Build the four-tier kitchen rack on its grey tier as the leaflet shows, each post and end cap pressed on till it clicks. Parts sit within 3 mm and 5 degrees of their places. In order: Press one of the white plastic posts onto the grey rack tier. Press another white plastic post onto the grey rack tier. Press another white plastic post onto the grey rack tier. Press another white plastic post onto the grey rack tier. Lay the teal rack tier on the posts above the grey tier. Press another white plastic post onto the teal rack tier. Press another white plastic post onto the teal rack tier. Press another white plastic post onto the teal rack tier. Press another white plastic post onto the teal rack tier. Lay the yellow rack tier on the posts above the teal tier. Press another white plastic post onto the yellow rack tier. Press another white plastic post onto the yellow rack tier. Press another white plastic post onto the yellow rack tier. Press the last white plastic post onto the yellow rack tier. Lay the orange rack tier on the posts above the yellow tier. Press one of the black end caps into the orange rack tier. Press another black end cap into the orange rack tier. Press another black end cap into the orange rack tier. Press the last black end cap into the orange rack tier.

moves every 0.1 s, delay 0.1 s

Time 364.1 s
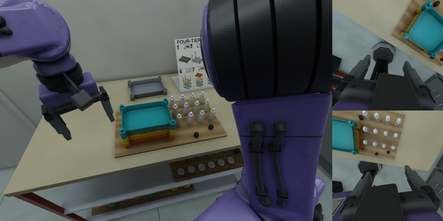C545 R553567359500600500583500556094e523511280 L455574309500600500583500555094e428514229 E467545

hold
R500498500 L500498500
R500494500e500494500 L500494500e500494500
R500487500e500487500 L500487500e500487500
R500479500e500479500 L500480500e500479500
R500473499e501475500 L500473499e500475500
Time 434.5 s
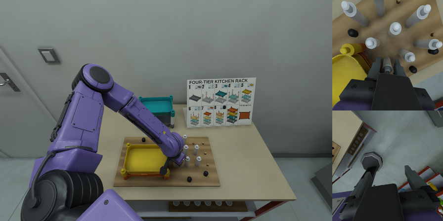C544 R643568225500600500580500440094e559509222 L516673338514597518577500437038e450560340 E538544

L500500500500499500462
hold
hold
hold
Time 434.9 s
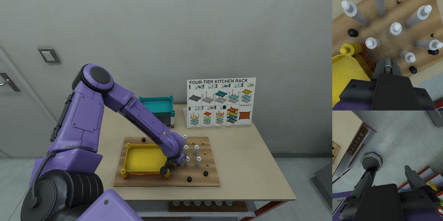C544 R643568225500600500580500440094e559509222 L516673338514597518578500437021e450560340 E538544

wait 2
L500493500
L500484500
L499468502500499500500
L496455506500498500500
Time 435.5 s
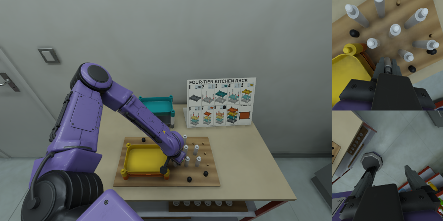C544 R643568224500600500580500440094e559509222 L515669338514597518578500437021e448558339 E538544

L491446515500496500500e465476485
L486444525500494500500e457481482
L480449536500493501500e454490482
L475456545499492501500
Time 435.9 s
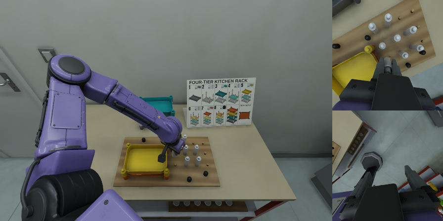C544 R643568225500600500580500440094e559509222 L510649347514597519582500443021e434551334 E538544

L471465552499491501500
L469472556500490500500
L468479559500490501500e474511490
L467483560501490501500
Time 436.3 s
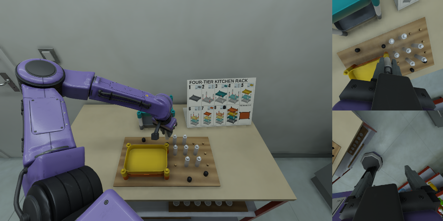C544 R643568225500600500580500440094e559509222 L500639366511597519588499452021e422553328 E538544

L466486561500490501500
L465486561501490500500
L466487562500490500500e498505501
L466487561501490500500e503502503
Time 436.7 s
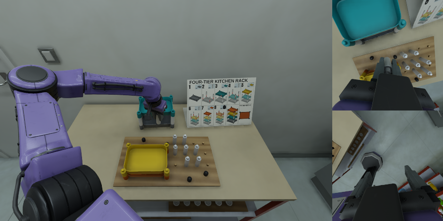C544 R643567225500600500580500440094e559509222 L490635383510597520592499461021e419555327 E538544

L466487561500490501500e509501506
L466487561501490501500
L467487561501491500500
L466487561501491500500
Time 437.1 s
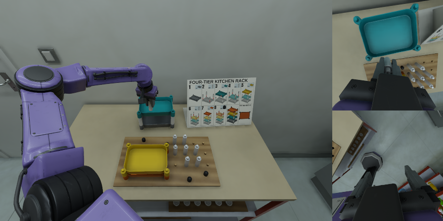C544 R643568224500600500580500440094e559509222 L478631404507598521596500472021e423555330 E538544

L466488561501492500500
L466489561501492501500
L468493559501493501500
L471497556501494500500
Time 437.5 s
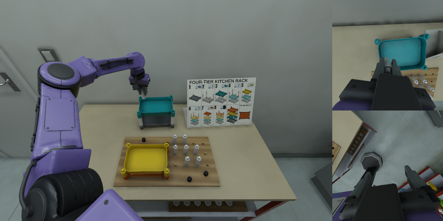C544 R643567225500600500580500440094e559509222 L467627424504598521598500481021e434557336 E538544

L479506540501496500500
L488514524
L496514509
hold
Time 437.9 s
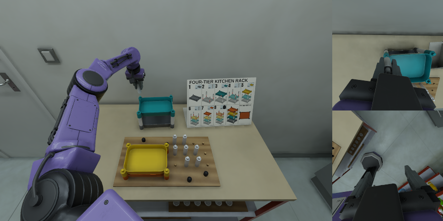C544 R643567224500600500580500440094e559509222 L461631434504598522599500484021e445565340 E538544

hold
hold
hold
L500506499
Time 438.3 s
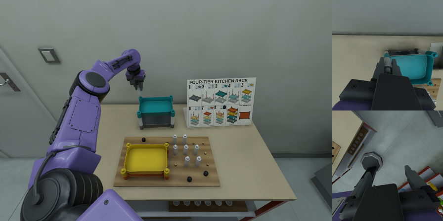C544 R643568225500600500580500440094e559509222 L461631435504597522599500484021e445565340 E538544

L500513499
L499518498
L500518499
L500517500
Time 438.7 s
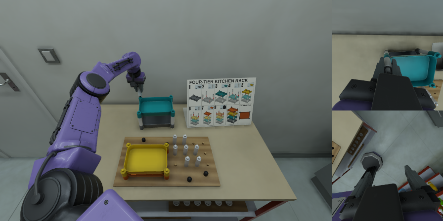C544 R643567225500600500580500440094e559509222 L461636434504597522599500484021e445567341 E538544

L500516500
L500514501
L500513502
hold
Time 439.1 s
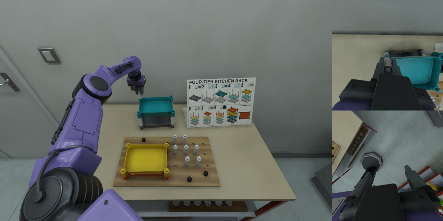C544 R643568225500600500580500440094e559509223 L461640435504597523599500484021e446569342 E538544

L500511502
hold
hold
hold
